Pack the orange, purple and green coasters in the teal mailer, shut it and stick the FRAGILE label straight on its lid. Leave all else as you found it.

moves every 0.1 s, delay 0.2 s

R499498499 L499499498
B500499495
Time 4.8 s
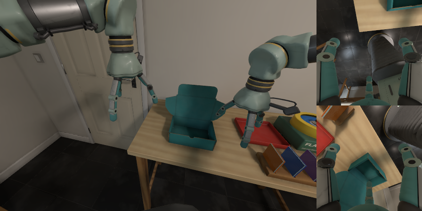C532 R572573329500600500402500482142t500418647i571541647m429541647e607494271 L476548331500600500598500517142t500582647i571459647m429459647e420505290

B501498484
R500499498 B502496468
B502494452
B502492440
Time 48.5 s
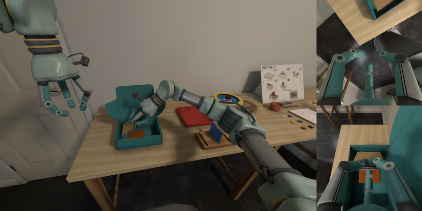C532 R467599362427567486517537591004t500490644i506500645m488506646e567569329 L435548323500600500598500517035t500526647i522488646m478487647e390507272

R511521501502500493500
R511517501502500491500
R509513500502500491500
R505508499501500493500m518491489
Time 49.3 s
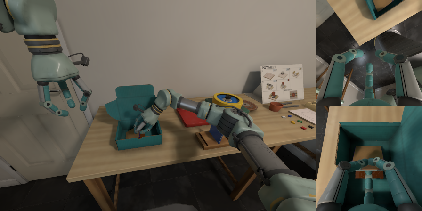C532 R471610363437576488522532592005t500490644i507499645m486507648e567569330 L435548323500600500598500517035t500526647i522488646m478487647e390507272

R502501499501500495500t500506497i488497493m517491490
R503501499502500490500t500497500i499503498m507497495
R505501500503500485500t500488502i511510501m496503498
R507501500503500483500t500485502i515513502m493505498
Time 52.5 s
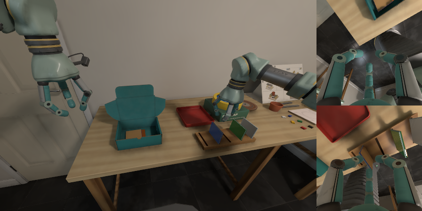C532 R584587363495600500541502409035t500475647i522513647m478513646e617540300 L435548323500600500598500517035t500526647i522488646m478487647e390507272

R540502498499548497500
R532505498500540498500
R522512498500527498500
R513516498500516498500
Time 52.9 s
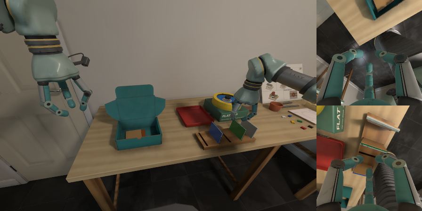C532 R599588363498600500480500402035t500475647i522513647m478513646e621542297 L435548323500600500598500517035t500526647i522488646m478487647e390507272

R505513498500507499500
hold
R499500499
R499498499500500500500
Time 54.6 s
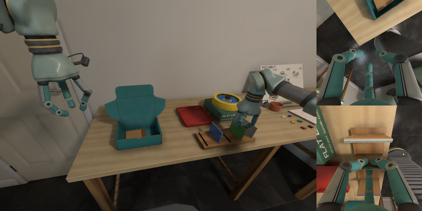C532 R603601363500600500466500406008t500489647i509504647m486508647e623549295 L435548323500600500598500517035t500526647i522488646m478487647e390507272

Rt500506498i494498497m509495496
Rt500511496i489494492m515492493
Rt500514493i485492488m519490489
Ri484492488
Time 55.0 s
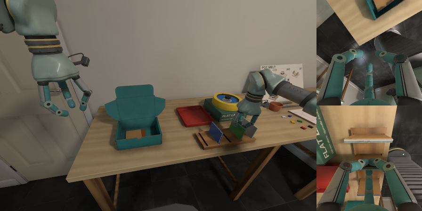C532 R603601363500600500466500406004t500492646i506503646m487507647e623549295 L435548323500600500598500517035t500526647i522488646m478487647e390507272

Rm518489490
R499496499t500511494i485492490
R499492499i486493490
R499485499
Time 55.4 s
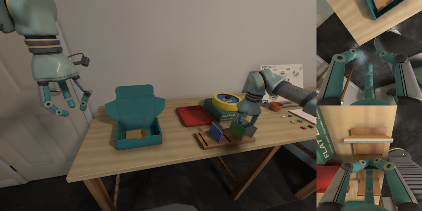C532 R603601363500600500466500406003t500493646i506503646m487507647e623549295 L435548323500600500598500517035t500526647i522488646m478487647e390507272

R499476498
R499466498
R499457498
R499450499
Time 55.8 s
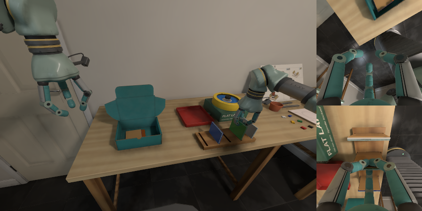C532 R603592363500600500466500406003t500493646i506503646m487507647e622546296 L435548323500600500598500517035t500526647i522488646m478487647e390507272

R499449499
R499456499
R499466498
R499480498
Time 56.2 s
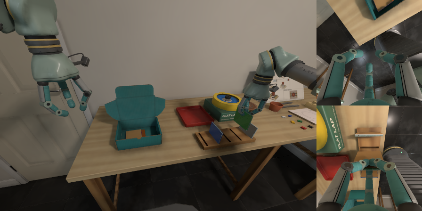C532 R603577363500600500466500406003t500493646i506503646m487507647e619537297 L435548323500600500598500517035t500526647i522488646m478487647e390507272

R499490498
hold
hold
R494498499500494500500
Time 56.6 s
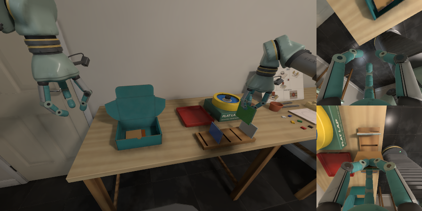C532 R603573363500600500466500406003t500493646i506503646m487507647e618534297 L435548323500600500598500517035t500526647i522488646m478487647e390507272

R487498499500486500500
R478498499500476501500i484493490m518489489
R471498499501467502500
R462498499501457503500
R455497500501448503500
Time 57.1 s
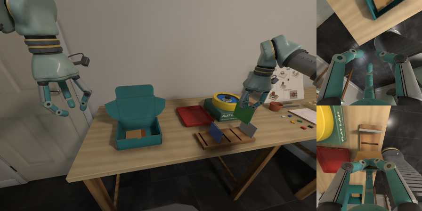C532 R598573363499600500484500401003t500493646i506503646m487507647e617533298 L435548323500600500598500517035t500526647i522488646m478487647e390507272

R450497500502442503500
R447497500503439503500
R445498499503437504500
R445498499504437504500
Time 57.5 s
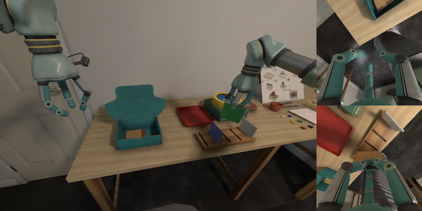C532 R583573364496600500547502412003t500493646i506503646m487507647e612531302 L435548323500600500598500517035t500526647i522488646m478487647e390507272

R445498499504437504500
R446498499505437505500
R446497500506436505500
R446497500506436505500
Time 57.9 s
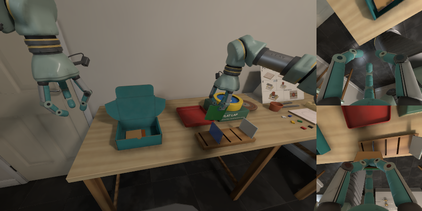C532 R563573364492600499595508470003t500493646i506503646m487507647e605529307 L435548323500600500598500517035t500526647i522488646m478487647e390507272

R445498500507436504500
R445498499508437505500
R443499500509439507500
R441499500509444510500
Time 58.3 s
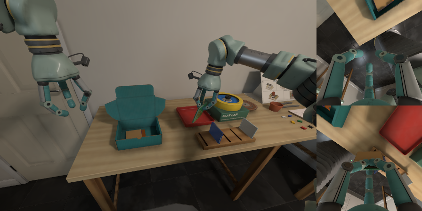C532 R541572364487599498582512556003t500493646i506503646m487507647e595527313 L435548323500600500598500517035t500526647i522488646m478487647e390507272

R435503501507457517500
R430506502503471523500
R427511503499486528500
R427513503497495530500
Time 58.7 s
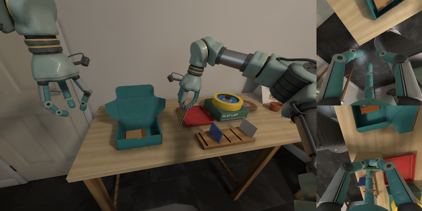C532 R518573365471596495536516592003t500493646i506503646m487507647e585531320 L435548323500600500598500517035t500526647i522488646m478487647e390507272

R431515500496500529500
R435517497495501525500i483494489m518488488
R440519494496501521500
R445519492497501517500
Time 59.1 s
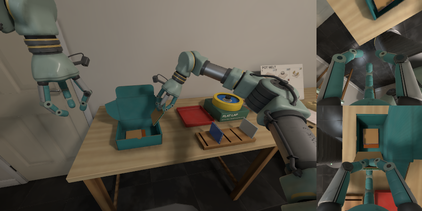C532 R495578366444582490524528593003t500493646i506503646m487507647e578547326 L435548323500600500598500517035t500526647i522488646m478487647e390507271

R455516492498501513500i485492490m518490489
R467512493498500509500
R482507495499500505500
hold
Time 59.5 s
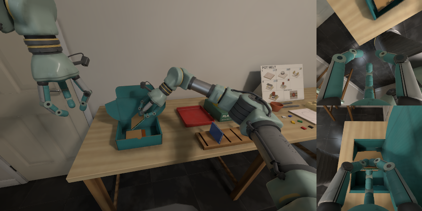C532 R475584363429569487518536592003t500493646i506502646m487507647e572558329 L435548323500600500598500517035t500526647i522488646m478487647e390507271

hold
hold
hold
hold
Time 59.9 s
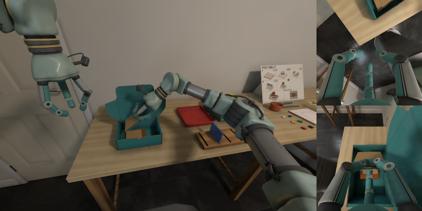C532 R472586363427567486517537591003t500493646i506502646m487507647e571560329 L435548323500600500598500517035t500526647i522488646m478487647e390507271

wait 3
R499508498
R496518497
R492529497
R491533497
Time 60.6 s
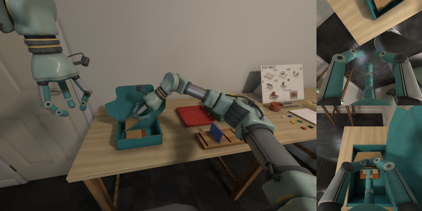C532 R472587363427567487517537591003t500493646i506502646m487507647e571561329 L435548323500600500598500517035t500526647i522488646m478487647e390507272

R495533498500500499500
R502529499501500497500
R508523500501500495500i484493490m517489490
R511518500502500493500
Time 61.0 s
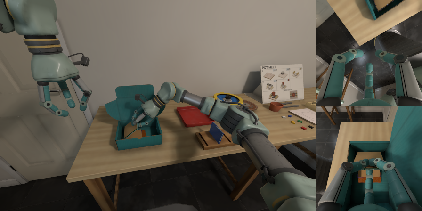C532 R470601362428568486518537591003t500493646i506502646m487507647e569568329 L435548323500600500598500517035t500526647i522488646m478487647e390507271

R510515500502500492500
R508513500502500491500i485493490m518490489
R505509500m519489488
hold
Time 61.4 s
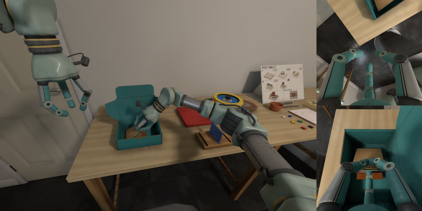C532 R473607363434574488520533592004t500493646i506502646m486508648e569567329 L435548323500600500598500517035t500526647i522488646m478487647e390507272

hold
hold
hold
R501500499501500494500t500509495i488495492m519490489 L500499507500498496500
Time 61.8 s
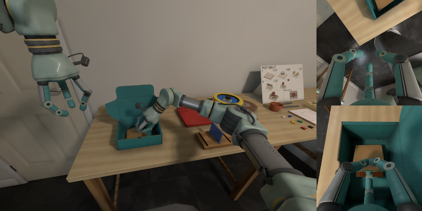C532 R474608363436576488521532592005t500493646i506501645m485508649e569567329 L435548323500600500598500517035t500526647i522488646m478487647e390507272

R502501499502500489500t500498498i499501497m509495493 L499499516500495490500
R504501500503500485500t500486501i511509501m498502497 L497500528500491482500
R507502500503500483500t500482502i515511502m494504498 L496501537500488476500
R509501501504500483500t500483502i516512503m495504498 L496501547500486471500
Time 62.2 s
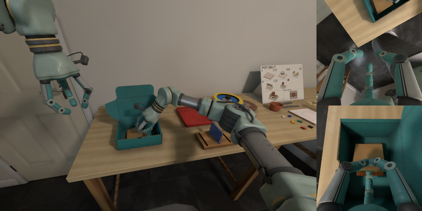C532 R474609363444582489524529593011t500489645i509503644m482510648e566563330 L435548328510599500597490523035t500526647i522488646m478487647e389510274

R510497500504500483500t500493501i512510502m495502499 L496502553500484467500
R509488500503500486500t500499500i504503501m497501499 L496502556500483465500
R507477499502501489500i499499500 L496503556500482464500
R508464500501502490500 L497502556500482464500
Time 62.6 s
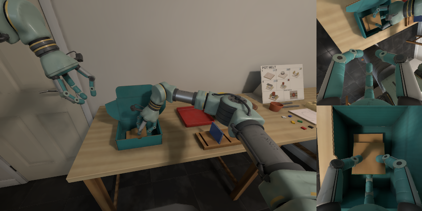C532 R478609364461592493529519594039t500474647i524515647m476513646e561554330 L435549347547588504580455540035t500526647i522488647m478487647e387523281

R512454500499505490500m501500500 L499504555500482465500
R520451502494513495500 L507507550500485470500
R529454503489523502500m502499501 L515512542500488476500
R539462506483534511500 L522513529500492485500
